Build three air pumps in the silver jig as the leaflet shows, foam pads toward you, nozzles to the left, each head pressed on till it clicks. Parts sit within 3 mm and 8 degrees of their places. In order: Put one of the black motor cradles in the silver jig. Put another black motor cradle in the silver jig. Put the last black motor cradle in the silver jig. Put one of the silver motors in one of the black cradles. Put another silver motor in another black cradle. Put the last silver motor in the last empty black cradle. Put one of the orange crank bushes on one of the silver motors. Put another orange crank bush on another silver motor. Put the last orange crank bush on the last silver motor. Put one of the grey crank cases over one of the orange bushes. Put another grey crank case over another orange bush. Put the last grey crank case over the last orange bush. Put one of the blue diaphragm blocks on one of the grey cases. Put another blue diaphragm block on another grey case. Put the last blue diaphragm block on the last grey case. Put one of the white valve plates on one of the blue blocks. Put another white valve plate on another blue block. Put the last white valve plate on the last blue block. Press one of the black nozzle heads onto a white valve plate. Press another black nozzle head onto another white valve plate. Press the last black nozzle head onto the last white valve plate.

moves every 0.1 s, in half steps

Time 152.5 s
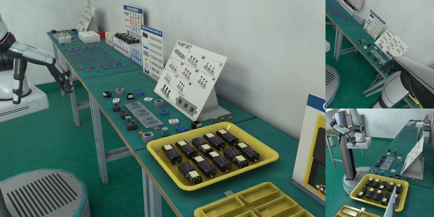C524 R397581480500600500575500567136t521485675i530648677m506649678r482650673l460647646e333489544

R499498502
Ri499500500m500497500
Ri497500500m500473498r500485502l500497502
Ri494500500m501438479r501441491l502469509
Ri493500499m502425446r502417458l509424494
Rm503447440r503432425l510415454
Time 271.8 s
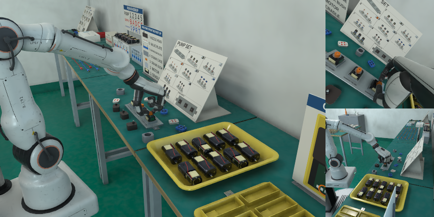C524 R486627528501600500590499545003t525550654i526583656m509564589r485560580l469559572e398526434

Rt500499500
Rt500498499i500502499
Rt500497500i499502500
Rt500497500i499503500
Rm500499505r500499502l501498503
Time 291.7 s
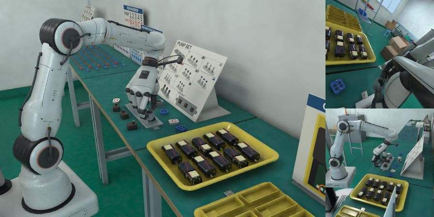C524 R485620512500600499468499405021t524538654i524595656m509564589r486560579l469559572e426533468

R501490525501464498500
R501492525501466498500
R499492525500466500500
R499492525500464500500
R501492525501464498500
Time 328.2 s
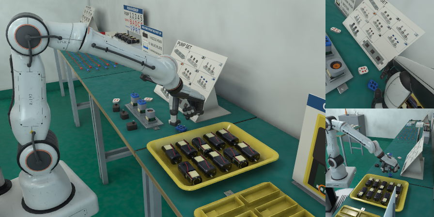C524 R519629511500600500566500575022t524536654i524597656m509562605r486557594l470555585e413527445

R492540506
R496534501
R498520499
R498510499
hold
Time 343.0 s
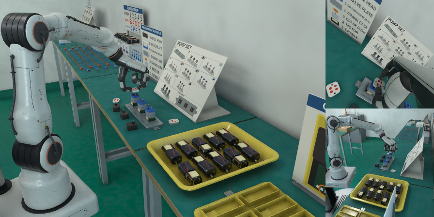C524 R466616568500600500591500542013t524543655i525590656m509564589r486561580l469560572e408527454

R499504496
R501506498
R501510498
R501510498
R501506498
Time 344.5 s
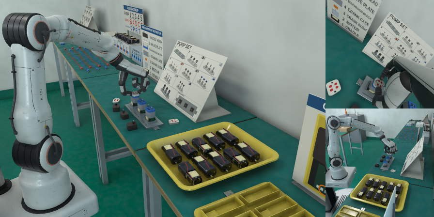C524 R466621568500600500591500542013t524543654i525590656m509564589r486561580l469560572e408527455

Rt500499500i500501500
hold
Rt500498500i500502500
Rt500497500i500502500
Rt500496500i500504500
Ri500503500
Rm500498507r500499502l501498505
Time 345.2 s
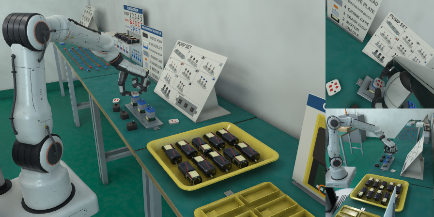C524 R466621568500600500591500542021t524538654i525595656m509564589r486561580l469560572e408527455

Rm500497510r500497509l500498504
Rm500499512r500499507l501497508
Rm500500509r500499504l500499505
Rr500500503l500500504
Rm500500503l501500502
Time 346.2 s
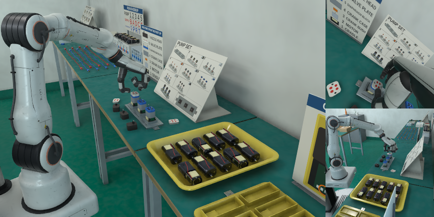C524 R465616569500600501591500541021t524537654i524597656m509562605r486557593l469556584e408527454

R471468521500514500500l501499501
R456484531500522500500
R443504538498528499500
R438522542498532499500
R438532542498532499500
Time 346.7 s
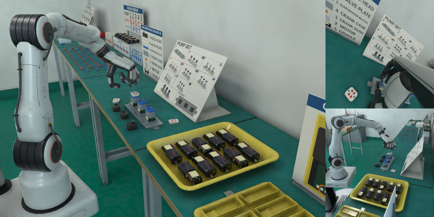C524 R451616578501600501598499517022t524536654i524597656m509562605r486557594l470555585e407529465

R441538539499530502500
R444538534499528502500
R457530525499522502500
R470522518499516502500
R485516508499508502500
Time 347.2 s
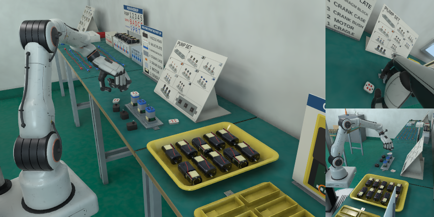C524 R439624586500600500600500496022t524536654i524597656m509562605r486557594l470555585e404536481

R496514501
R501512498
R501508498
hold
hold
hold
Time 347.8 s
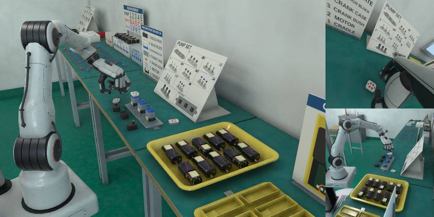C524 R439627586500600500600500496022t524536654i524597656m509562605r486557594l470555585e404536483

R500512508
R499526516
R500542513
R501546504
R500538500
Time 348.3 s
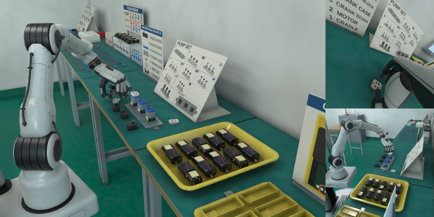C524 R439635589500600499600500496022t524536654i524597656m509562605r486557594l470555585e404539487

R501524498
R501510498
hold
R499500498
Rt500503500i500498501
Rt500506500i500496501
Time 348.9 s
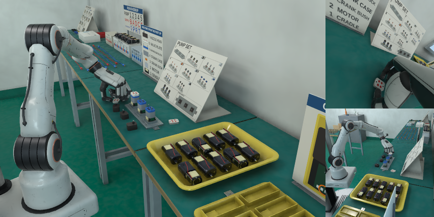C524 R439638589500600500600500496021t524537654i524597656m509562605r486557594l470555585e404539488

Rt500505500
Ri500495500
Ri501495500
Rt500501500
Rt500499499i500499499r500500499
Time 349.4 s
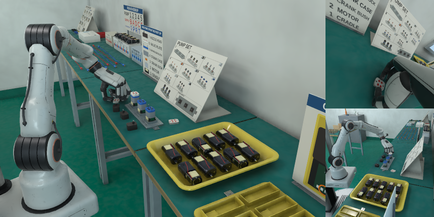C524 R439638589500600500600500496014t524542655i525591656m509562605r486557594l470555585e404539488

Rt500505498i500495498m500500497r500501496l500501497
Rt501510496i502490496m500500495r500500496l501500496
Rt501511496i502489496r500500496l501501496
Rt501512496i502488496m500500495r500500496l501501496
Rm500500496r500500496
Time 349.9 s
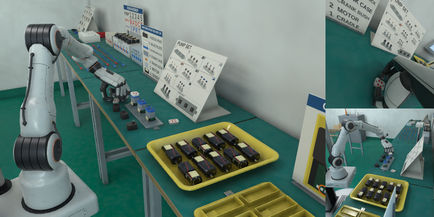C524 R439638589500600500600500496012t524542654i525590655m509562599r486557588l470557580e404540488

Rm500500496r500501496l500501497
Rt502513495m500500496r500501496l500501497
Rm500500496r499501496l500501497
R501496498m500500496r499501496l500501497
R501478496m500501496l500501497
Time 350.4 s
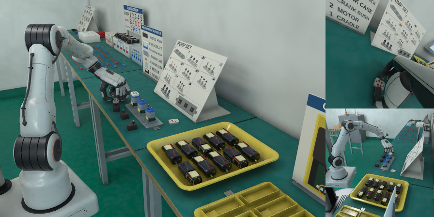C524 R439638589500600500600500496012t525542654i525590656m509562592r486558582l469558575e404539488

R505454491501498498500
R519432476501492498500m500502498r500502498
R533420460500484500500
R545420446500480500500
R551430440500478500500
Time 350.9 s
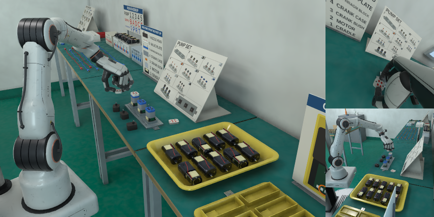C524 R446621582501600500600499506013t525542654i525590656m509564589r486560580l469559572e406532474

R558444431498476499500
R564458425498474499500
R567474422500474500500
R569488422500476500500
R569498422500478500500
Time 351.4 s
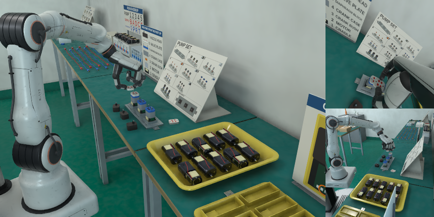C524 R463612562500600499595500531013t525542654i525590656m509564589r486560580l469559572e406526450

R566502425500480500500
R553502440500484500500
R537502459501488498500
R518508480
R504514493
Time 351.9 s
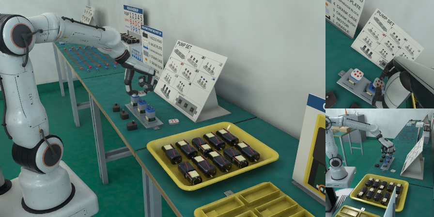C524 R476613549500600500590500544013t525542654i525590656m509564589r486560580l469559572e403526440

R501512498
R501506498
hold
R498500499
hold
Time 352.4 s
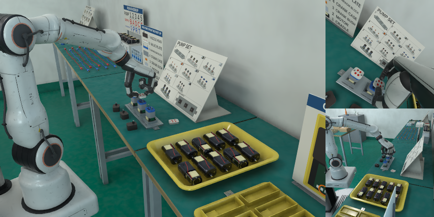C524 R476615548500600500590500544013t525542654i525590656m509564589r486560580l469559572e403526440

hold
R501502498500498500500
R501504498500496500500
R501506498
R499506498
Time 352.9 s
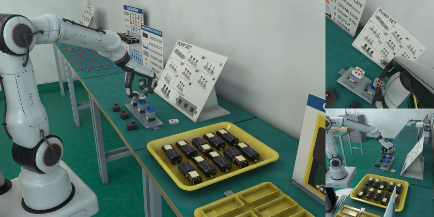C524 R476616549500600499589500545013t525542654i525590656m509564589r486560580l469559572e403526440

R499510498
R500512500
hold
hold
R499498498
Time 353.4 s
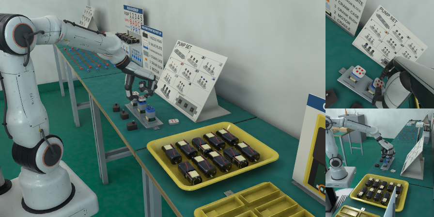C524 R476618549500600499589500545013t525542654i525590656m509564589r486560580l469559572e403526441

hold
R501500498
R501508498
R501516498
R501512498
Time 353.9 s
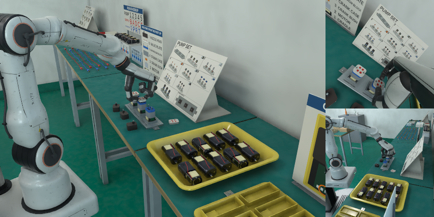C524 R475620549500600499589500545013t525542654i525590656m509564589r486560580l469559572e403526441

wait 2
Rt501510496i501491496
Rt500503499i500497499
Rt500499500i500501500
Rt500498500
Rt500498500i500502500
Rt500498500i500502500
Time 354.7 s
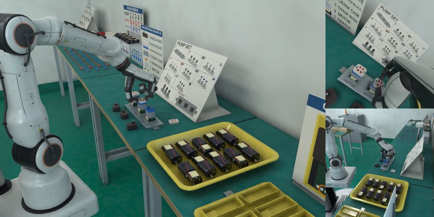C524 R475621548500600499589500545016t525541654i525591656m509564589r486560580l469559572e404526441

Rt500496500i500504500
Rt500497500m500499502r500499501l500499501
Rm500499508r500500505l501497504
Rt499500500i499501500m500497510r500498505l501497508
Rm500498510r500498510l500500505
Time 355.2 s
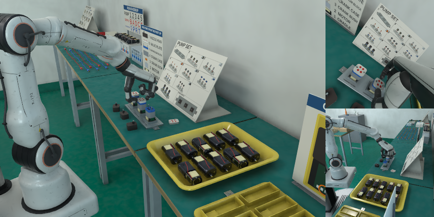C524 R475621548500600499589500545020t524537654i524595656m509562597r486559584l469556577e404526441

Rm500500508l500500503
Rr500499506l500500502
Rm500501503r500500503l500500502
Rr500500502l501500502
R501496498l501500502
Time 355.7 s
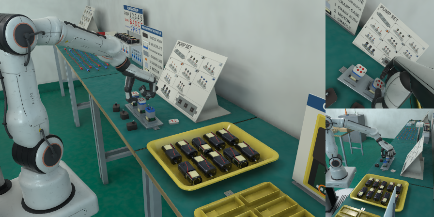C524 R475621548500600499589500545020t524537654i524596656m509562605r486557593l469556582e404526441

R501478498500498500500l501500502
R505460497499494502500t500499500i500501500l500500502
R517456492501484502500l500499502
R529464486502474501500i500501500
R537478482500468500500t500499500
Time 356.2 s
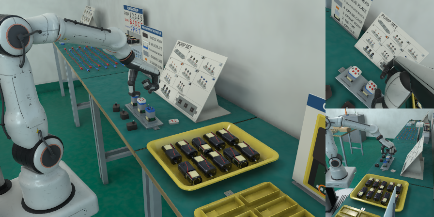C524 R480612547500600499581501558022t524537654i524597656m509562605r486557593l469555585e402526438

R539492482500466500500
R540500483502466501500
R541502481502466501500
R539504480500466500500
R539506480500466500500
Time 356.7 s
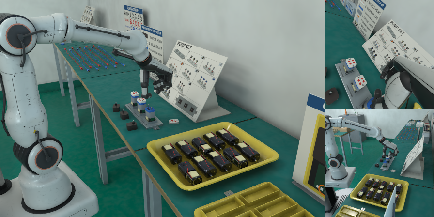C524 R490612542500600499557501582022t524536654i524597656m509562605r486557593l469555585e404526441

R539508480502466501500
R537510482502466501500
R535512481500464500500
R535516481499464502500
R535518481501466502500
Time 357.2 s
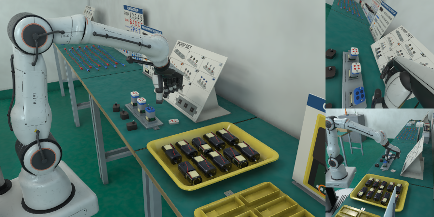C524 R501616537499600499526501596022t524536654i524597656m509562605r486557593l469555585e413527448

R535518481502466501500
R533518480502464501500
R533520480502464501500
R533522480500466500500
R532520482500468500500
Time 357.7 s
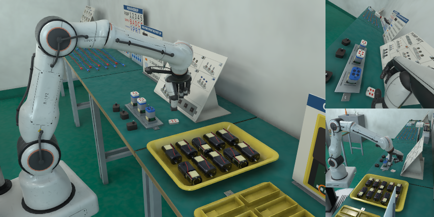C524 R510621533500600500493500600022t524536654i524597656m509562605r486557593l469555585e428530454

R525516484500472500500
R518514489500480500500
R509514492500490500500
R503514497
R499512498
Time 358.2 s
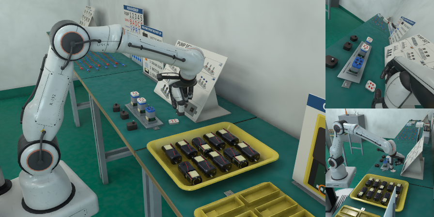C524 R514626531500600500480500598022t524536654i524597656m509562605r486557593l469555585e436533456

R498508499
hold
hold
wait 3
R496498499
hold
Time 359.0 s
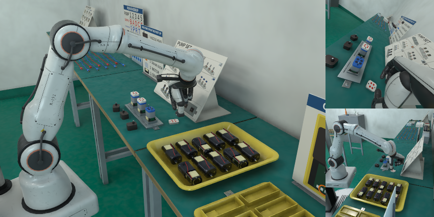C524 R513627531500600500480500598022t524536654i524597656m509562605r486557593l469555585e436534456

hold
hold
R490510497
R482526497
R482540497
R490546497
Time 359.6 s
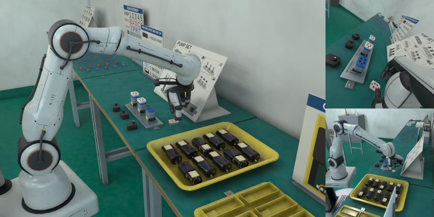C524 R511632531500600500480500598022t524536654i524597656m509562605r486557593l469555585e435533456

R497540497
R499526498
R499510498500500500500
hold
hold
Rt500503500i500498501
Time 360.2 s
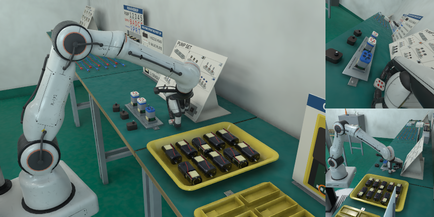C524 R510638530500600500480500598022t524536654i524597656m509562605r486557593l469555585e437534457

Rt500506500i500496501
Rt501505500
Ri501495500
Ri500495500
Rt500501500i501495500
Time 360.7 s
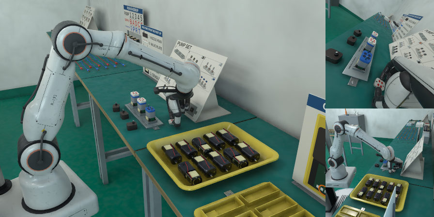C524 R510638531500600500480500598014t525541654i524591656m509562605r486557593l469555585e437534457

R501500498t500499500i500499500
Rt500505498i501495498m500500497r500501497l501501497
Rt501510496i502490496m500499495r500500496l501501496
Rt501511495i502489495r500500496
Rt501513495i502488495m500500495r500500496l501501496
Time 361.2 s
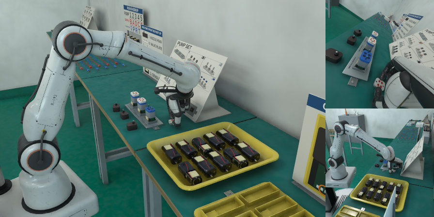C524 R510638530500600500480500598012t525542654i525590656m509561600r486557589l470556581e437534457

Rm500500496r500500496
Rt501513496m500500496r500501496l500501497
Rm500500496r499501496l500501497
Rm500500496r499501496l500501497
R498496499m500500496r499501496l500501497
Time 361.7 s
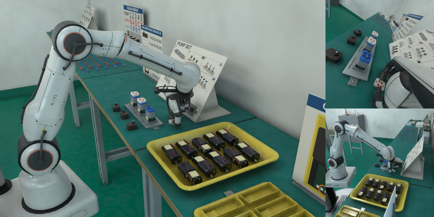C524 R510638530500600500480500598012t525542654i525590656m509562593r486558583l469559575e437534457

R498478499m500501496r500501497l500501497
R496456499500506500500
R490442499500518500500m500502498r500502498
R484442499500528500500
R481450501500534500500
